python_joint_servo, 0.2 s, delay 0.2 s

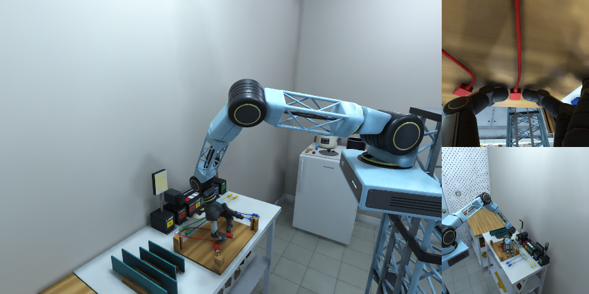R joints -24 75 -32 91 44 57 69, 618 12 15, -44 3 -90, -16 -99 5, 24, tips 0 -25 158, 30 126 156, 0 23 160, -30 123 158. Torso joints 756. Camera 382 921 710, 27 -92 -28, -96 -29 1
arm.servo_j([-0.417, 1.306, -0.567, 1.596, 0.770, 0.987, 1.203])
arm.gripper.move(0.024)
arm.move_thumb(0.000, -0.025, 0.158)
arm.move_index(0.030, 0.126, 0.156)
arm.move_middle(0.000, 0.023, 0.160)
arm.move_ring(-0.030, 0.123, 0.158)
torso.move(0.756)

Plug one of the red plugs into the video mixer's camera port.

arm.servo_j([-0.416, 1.307, -0.566, 1.595, 0.770, 0.988, 1.202])
arm.gripper.move(0.020)
arm.move_thumb(0.000, -0.021, 0.158)
arm.move_index(0.030, 0.124, 0.157)
arm.move_middle(0.000, 0.019, 0.160)
arm.move_ring(-0.030, 0.125, 0.157)
